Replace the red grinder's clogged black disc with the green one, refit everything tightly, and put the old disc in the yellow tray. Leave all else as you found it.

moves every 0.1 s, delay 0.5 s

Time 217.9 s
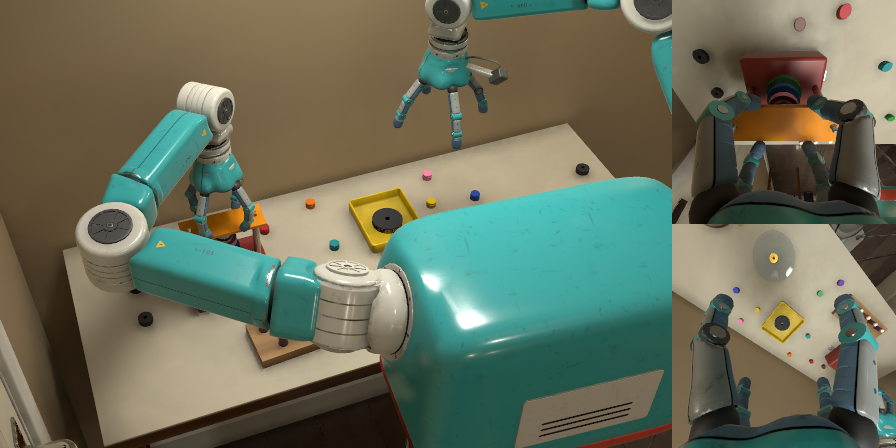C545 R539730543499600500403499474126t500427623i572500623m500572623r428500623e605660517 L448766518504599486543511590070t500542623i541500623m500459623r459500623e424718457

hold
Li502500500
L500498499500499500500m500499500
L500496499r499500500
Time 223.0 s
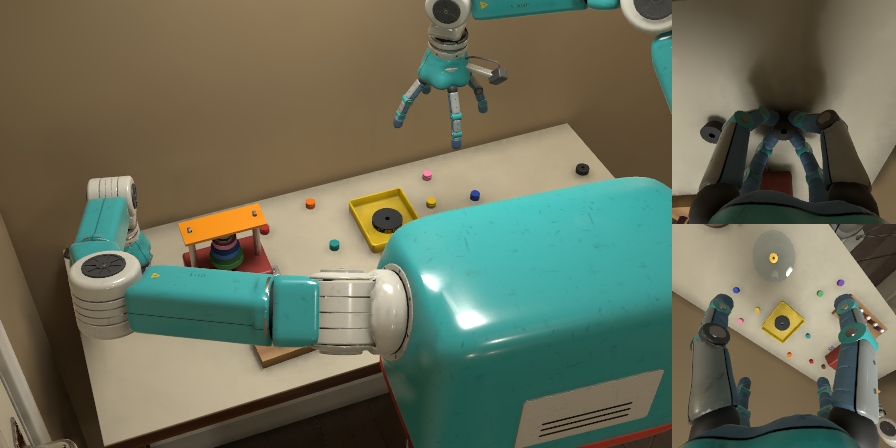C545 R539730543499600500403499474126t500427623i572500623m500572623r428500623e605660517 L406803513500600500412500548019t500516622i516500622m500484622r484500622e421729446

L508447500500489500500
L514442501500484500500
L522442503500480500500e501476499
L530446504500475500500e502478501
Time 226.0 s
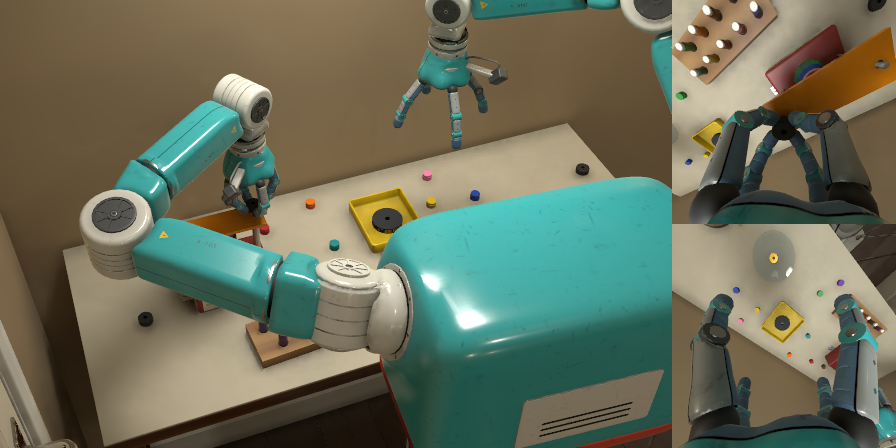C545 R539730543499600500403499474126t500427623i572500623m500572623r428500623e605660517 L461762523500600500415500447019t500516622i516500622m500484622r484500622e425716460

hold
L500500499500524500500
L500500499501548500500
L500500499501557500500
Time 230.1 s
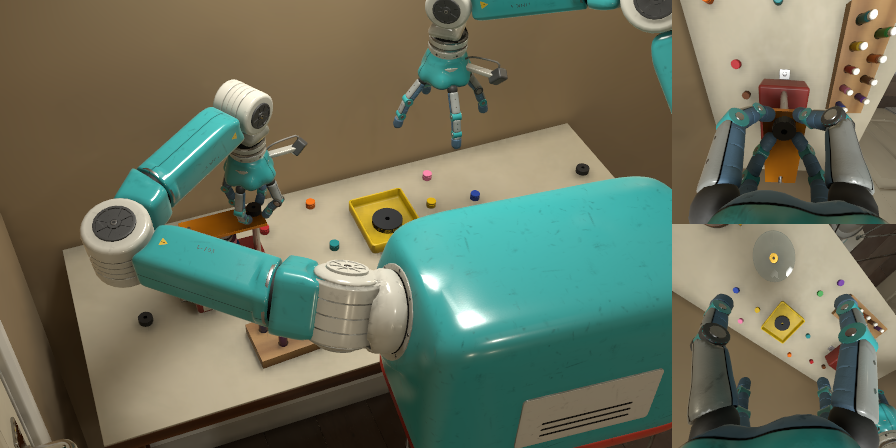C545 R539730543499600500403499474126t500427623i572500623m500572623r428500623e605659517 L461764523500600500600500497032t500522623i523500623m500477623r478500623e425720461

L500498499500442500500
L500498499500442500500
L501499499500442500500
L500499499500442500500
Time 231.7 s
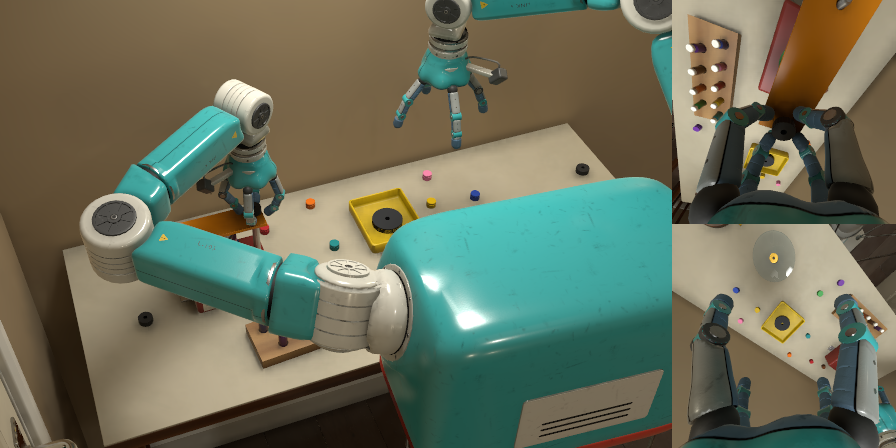C545 R539730543499600500403499474126t500427623i572500623m500572623r428500623e605660517 L461764523500600500405500470026t500519623i521500623m500480624r479500623e425717460

Lt500486493i482500490m500520489r517500490
L501498499500504500500t500490495i487500494m500515492r512500494
L501497499500524500500e500498500
L501497499500546500500
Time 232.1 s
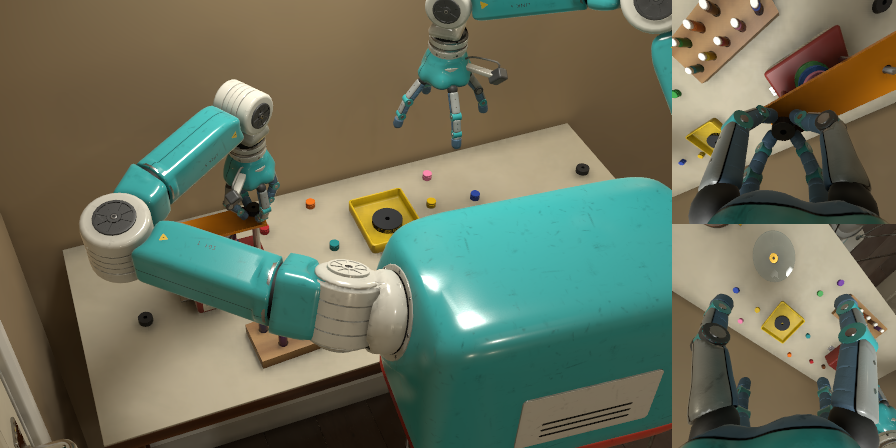C545 R539730543499600500403499474126t500427623i572500623m500572623r428500623e605660517 L461764523500600500418500443021t500517623i518500623m500483623r483500623e425717460

L500498499500557500500t500489494i486500493m500516491r514500493
L500497499500558500500t500490495i487500493m500515492r513500494
L501497499500558500500
L501497499501558500500
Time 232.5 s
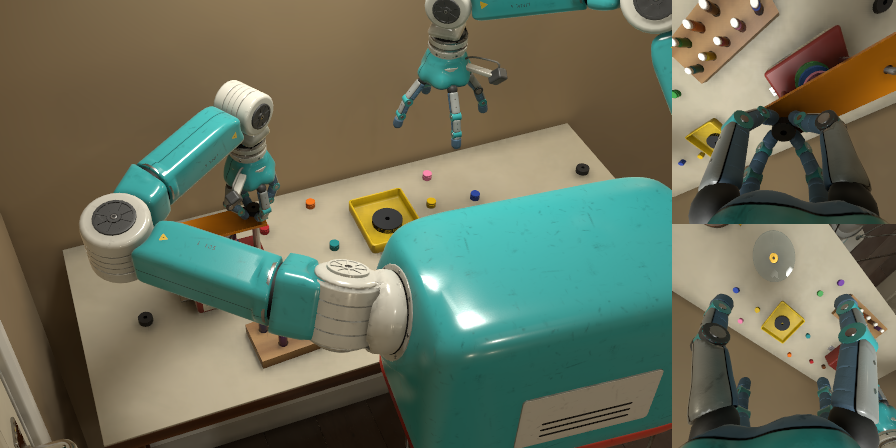C545 R539730543499600500403499474126t500427623i572500623m500572623r428500623e605659517 L461764523500600500414500448019t500516623i517500622m500483623r484500622e425717460

L500497499501558500500
L500497499501558500500
Re500501500 L500497499500559500500e500498500
L500497499500558500500
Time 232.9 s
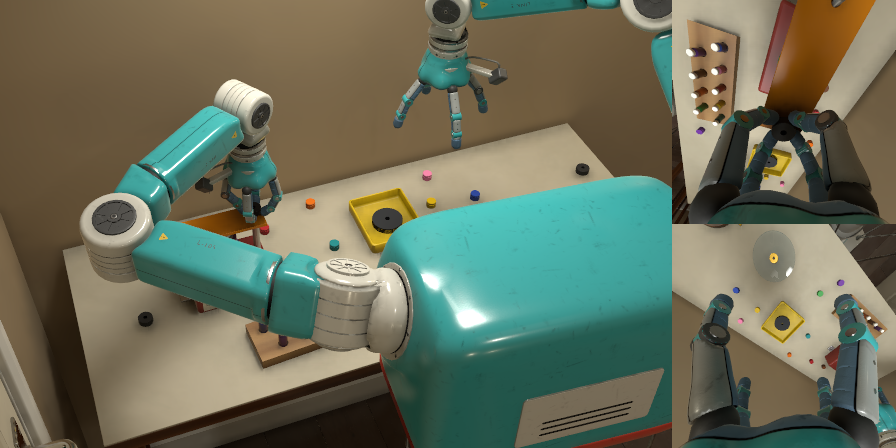C545 R539730543500600500403499474126t500427623i572500623m500572623r428500623e605659517 L461764523500600500404500528019t500516623i517500622m500483623r484500622e425718461

L500497499501558500500
L500497499501559500500
L500497499501559500500
L500497499500558500500t500489494i486500493m500516491r514500492
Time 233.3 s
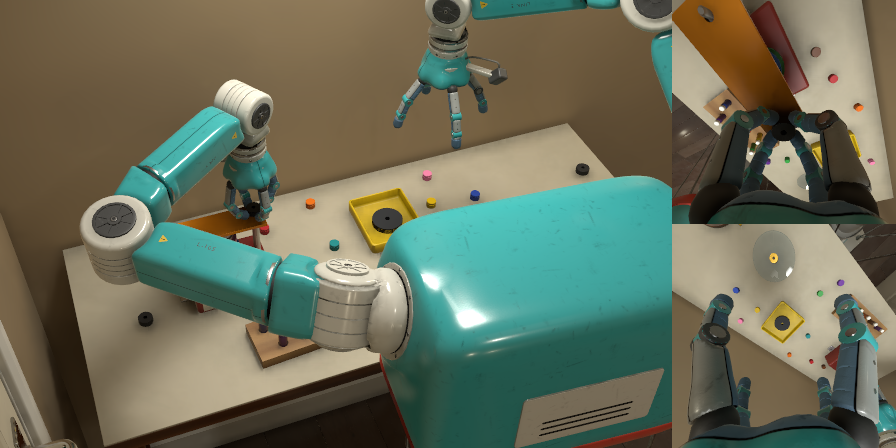C545 R539730543499600500403499474126t500427623i572500623m500572623r428500623e605659517 L461764523500600500459500591019t500516623i517500622m500483623r484500622e425718461

L500497499500558500500t500488493i484500492m500519490r516500491
L500497499501558500500t500487493i483500491m500520489r517500490
L500497499501559500500t500489494i486500493m500516491r514500493
L500497499501559500500t500490495i487500494m500515492r512500494
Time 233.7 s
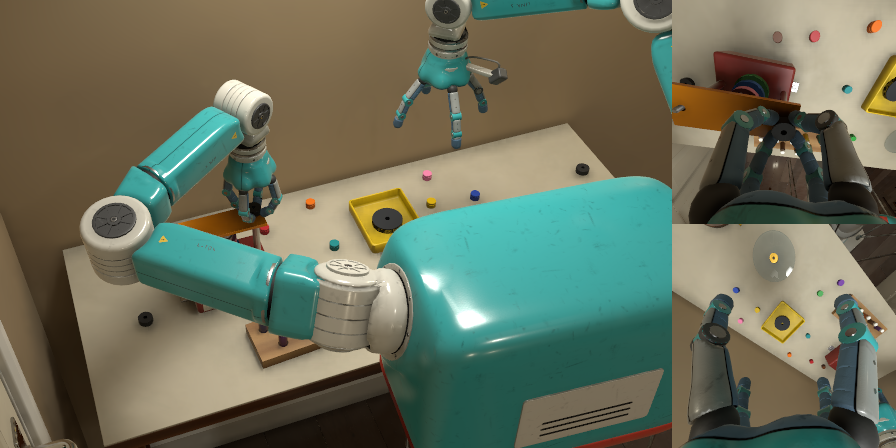C545 R539730543499600500403499474126t500427623i572500623m500572623r428500623e605659517 L461764523500600500544500590019t500516623i517500622m500483623r484500622e425719461

L500497499500558500500e500497500
L500497499500558500500
L500497500501558500500
L500497500501558500500
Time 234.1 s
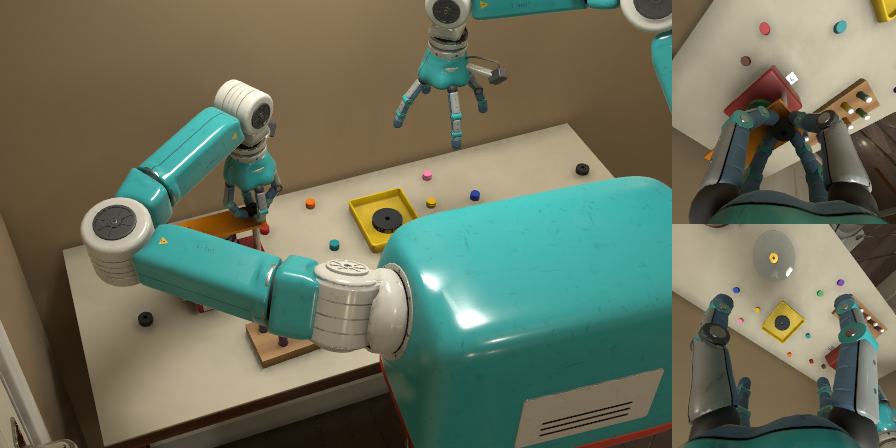C545 R539730543499600500403499474126t500427623i572500623m500572623r428500623e605659517 L461764523500600500597500525019t500516622i517500622m500484623r484500622e425720461

L500497499500559500500t500489494i486500492m500516491r513500493
L501497499500559500500t500491495i488500494m500513493r511500494
L501497499500559500500t500497498i496500498m500505498r504500498
L500497499501550500500t500501500i501500500m500499500r499500500
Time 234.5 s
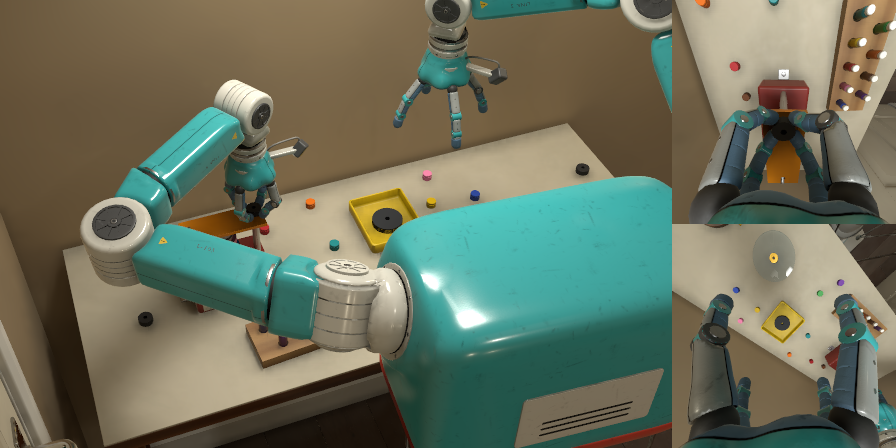C545 R539730543499600500403499474126t500427623i572500623m500572623r428500623e605659517 L461764523500600500582500442019t500516623i517500622m500484623r484500622e425720461

L501497499500511500500t500502500i502500500m500498500r498500500
L501497499500467500500t500503500i503500500m500497500r497500500
L501498499500446500500t500504500i503500500m500497500r497500500
L500499499500442500500t500503500m500497500
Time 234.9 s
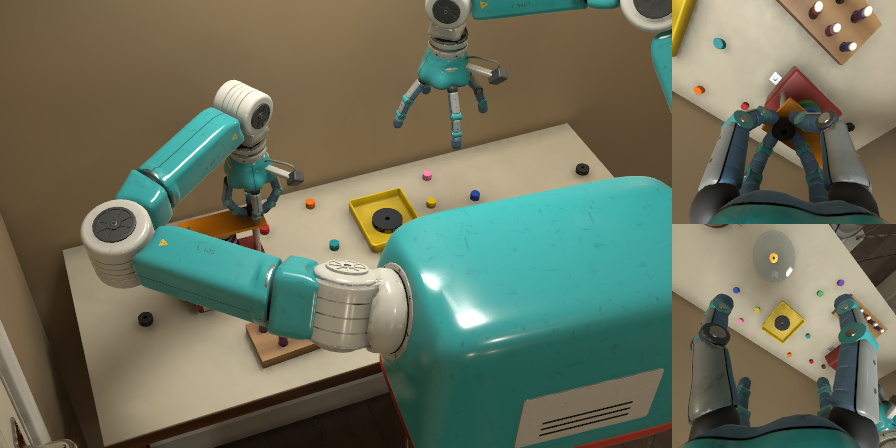C545 R539730543499600500403499474126t500427623i572500623m500572623r428500623e605659517 L461764523500600500509500400020t500516623i517500622m500483623r484500622e425721461

L500499499499442500500r498500500
L500499499499443500500t500501500i501500500m500498500r498500500
L500499499500442500500t500501500i501500500e500495500
L500499499500442500500i501500500
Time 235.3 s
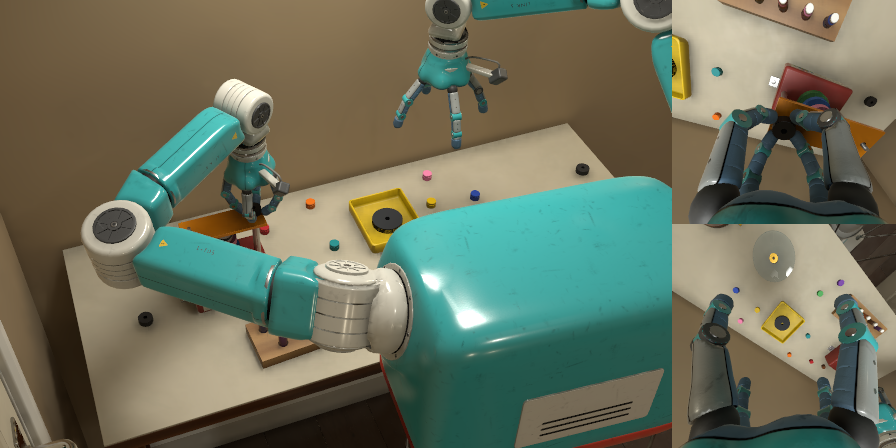C545 R539730543499600500403499474126t500427623i572500623m500572623r428500623e605659517 L461764523500600500512500401025t500519623i520500622m500481623r481500622e425721461

L500498499500441500500m500499500r499500500
L501498500500442500500r499500501
L501499499500442500500
L500499499500442500500i501500500
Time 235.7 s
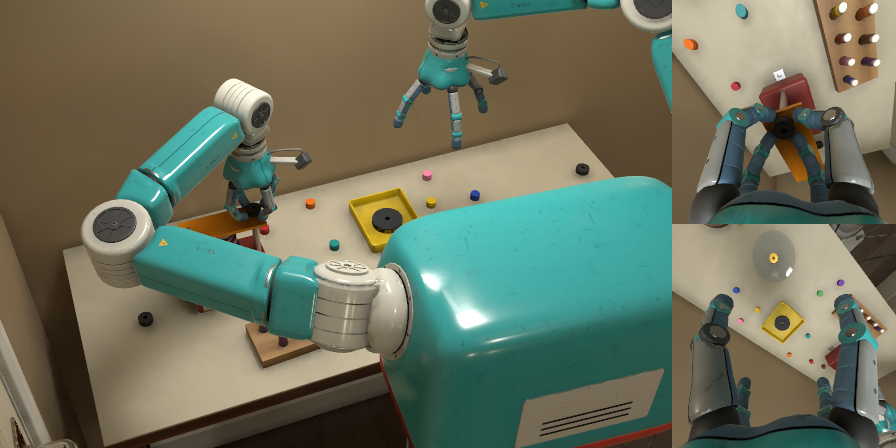C545 R539730543499600500403499474126t500427623i572500623m500572623r428500623e605660517 L461764523500600500583500445031t500522623i522500623m500478623r479500622e425720461

L500499499500442500500
L500498500500442500500
L501498500500441500500
L501499499499442500500
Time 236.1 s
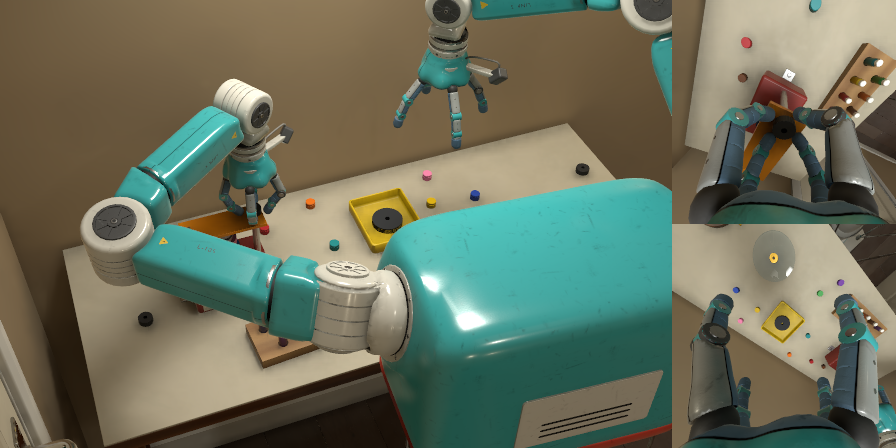C545 R539730543499600500403499474126t500427623i572500623m500572623r428500623e605660516 L461764523500600500596500528032t500523623i522500623m500477623r477500623e425719461

L500499499499442500500
L500499499500442500500
L500499499500442500500
L500499499500442500500
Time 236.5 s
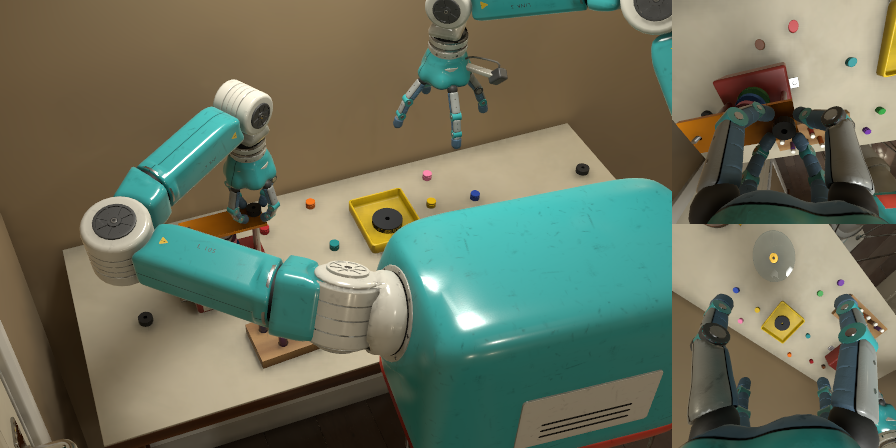C545 R539730543499600500403499474126t500427623i572500623m500572623r428500623e605660516 L461764523500600500540500592032t500523623i523500623m500477623r477500623e425719461

L500498499499442500500
L500498499499442500500e500494499
L501498499500442500500
L501498499500442501500t500497501i497500501m500504500r505500500
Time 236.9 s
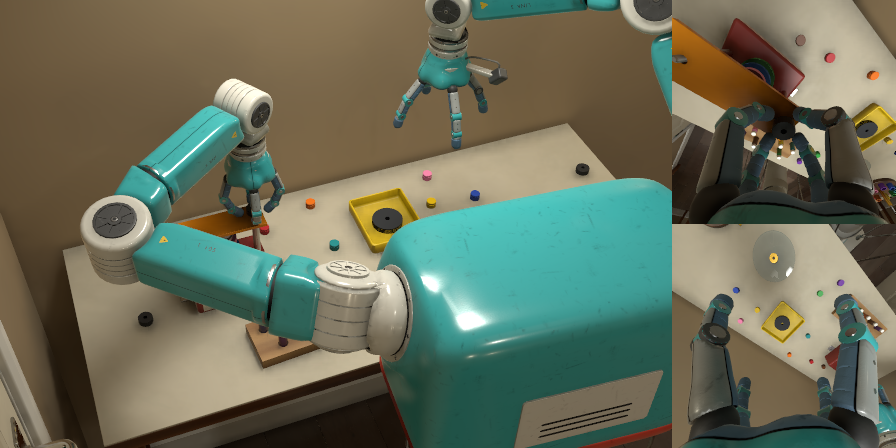C545 R539730543499600500403499474126t500427623i572500623m500572623r428500623e605660516 L461764523500600500456500590032t500523623i523500623m500477623r477500623e425718460

L500499499499441500500t500496501i496500501m500505500r506500500
L500499500500446500500t500495500i496500500m500505500
L500499500500466500500t500496500i494500500m500505500r504500500
Lt500495498i493500497m500506497r507500497
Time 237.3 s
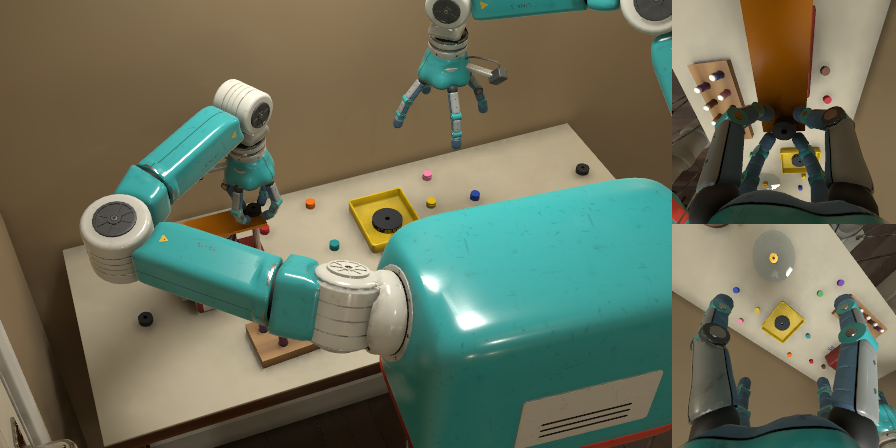C545 R539730543499600500403499474126t500427623i572500623m500572623r428500623e605659516 L461764523500600500403500525032t500523623i523500623m500477623r477500623e425716460

L500499499500498500500t500490495i486500493m500514493r515500492
Lt500489494i486500492m500514492r516500491
Lt500490495i487500494m500513494r514500493
L501498499500504500500t500490495i486500493m500514493r515500493
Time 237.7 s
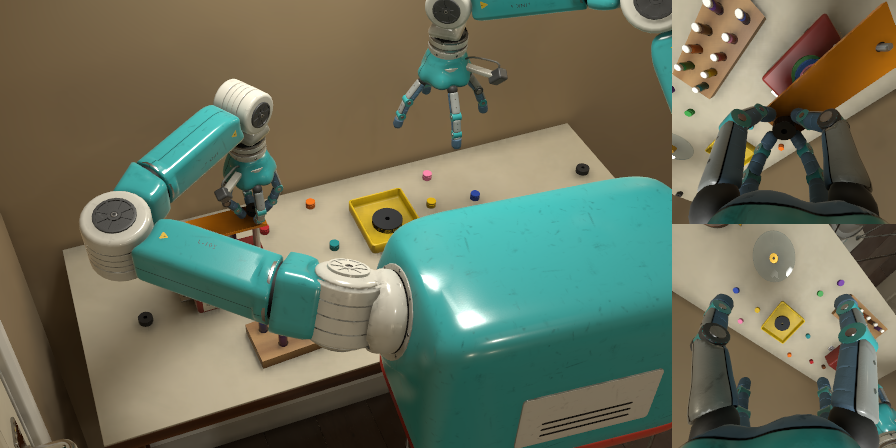C545 R539730543500600500403499474126t500427623i572500623m500572623r428500623e605660517 L461764523500600500415500448024t500518623i520500623m500481623r482500624e425716460

L501497499500524500500
L500497499500546500500
L501497499501557500500
L501497499501558500500
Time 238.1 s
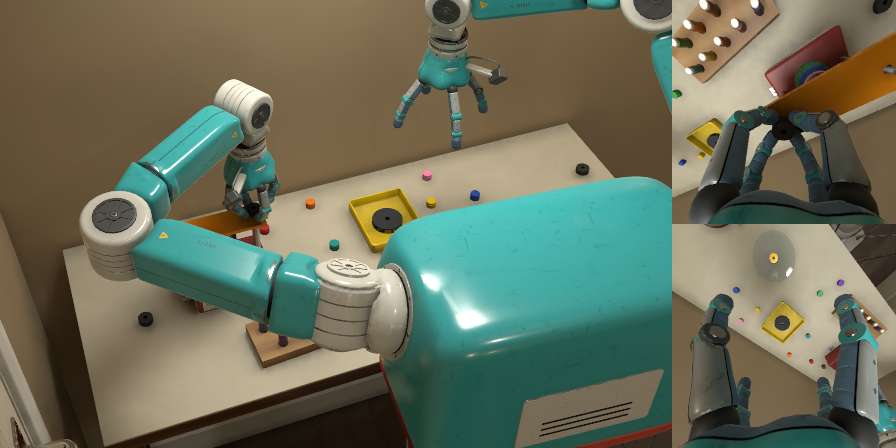C545 R539730543499600500403499474126t500427623i572500623m500572623r428500623e605660517 L461764523500600500418500443019t500516622i517500622m500483622r484500622e425716460

L500497499500558500500
L500497499500558500500
L500497499501559500500
L500497499501558500500
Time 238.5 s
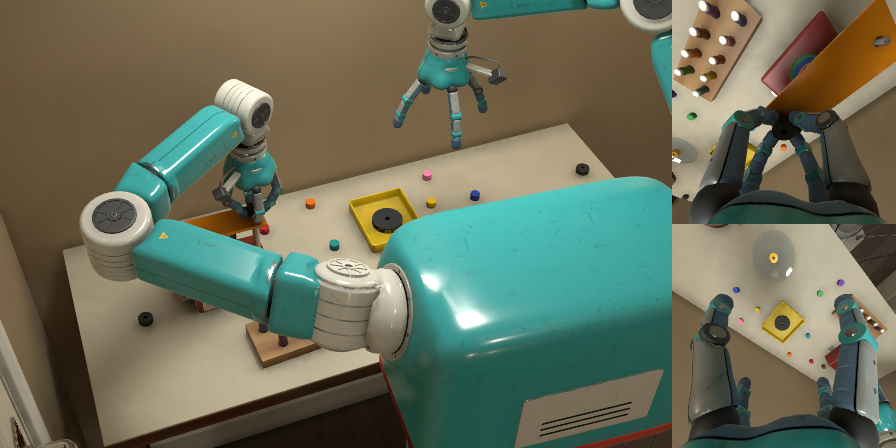C545 R539730543499600500403499474126t500427623i572500623m500572623r428500623e605660517 L461764523500600500401500486019t500516622i517500622m500484622r484500623e425717460

L500497499500558500500e499499500
L500497499500558500500
L500497499501558500500
L500497499501559500500t500489495i485500493m500515493r517500491
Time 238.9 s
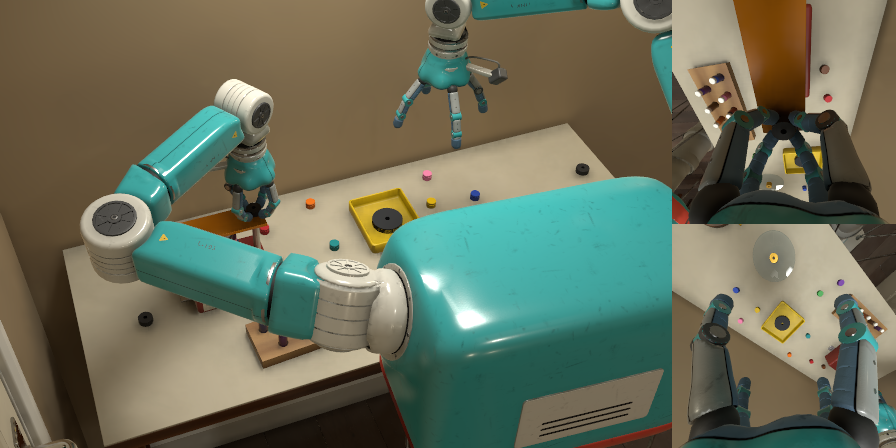C545 R539730543499600500403499474126t500427623i572500623m500572623r428500623e605660517 L461764523500600500425500566019t500516622i517500622m500484622r484500623e425718461

L500497499501559500500t500488494i484500492m500516492r518500490
L500497499500558500500t500487493i482500491m500518491r520500489
L500497499500558500500
L500497499501558500500t500490495i487500493m500513493r515500492
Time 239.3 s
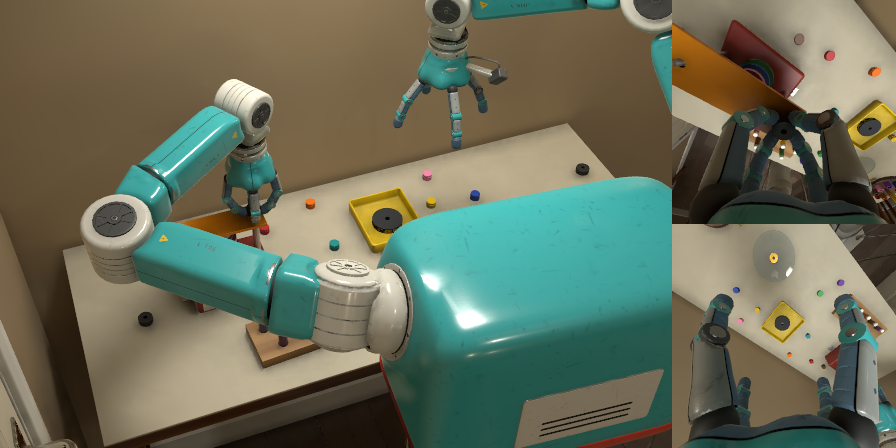C545 R539730543499600500403499474126t500427623i572500623m500572623r428500623e605660517 L461764523500600500502500600019t500516623i517500622m500484622r484500623e425719461

L500497499501559500500e500497500
L500497499500559500500
L501497500500558500500
L501497500501559500500
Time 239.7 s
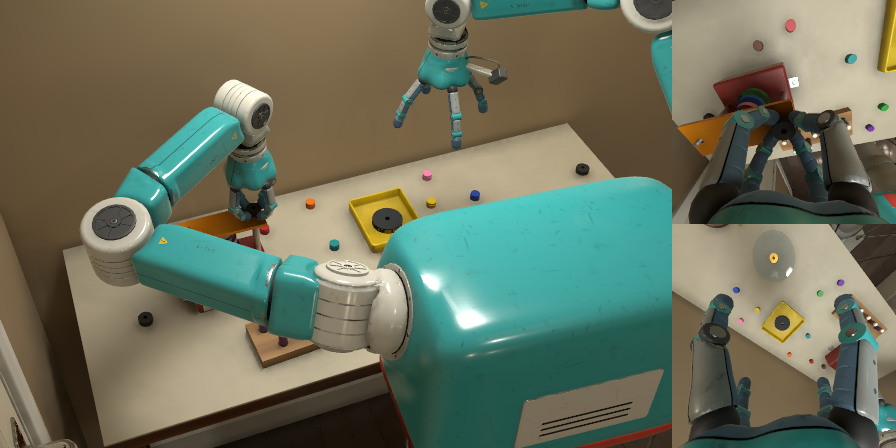C545 R539730543499600500403499474126t500427623i572500623m500572623r428500623e605660517 L461764523500600500577500563019t500516623i516500622m500484622r484500623e425720461

L500497499501559500500t500489494i486500492m500515492r516500491
L501497499500558500500t500487493i483500491m500517491r519500489
L501497499500558500500t500490495i486500493m500513493r515500492
L501497499500558500500t500492496i490500495m500510495r511500494
